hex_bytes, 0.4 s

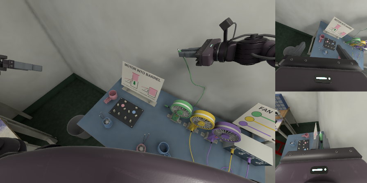R 195 302 410, -67 46 58, 62 -7 78, 11. L -413 306 322, 47 73 50, 88 -32 -36, 110. Base. Camera 741, 0 82 57, 100 0 0

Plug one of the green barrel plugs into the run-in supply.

C157596D1885DC8878FF6800800800800800800000800800800
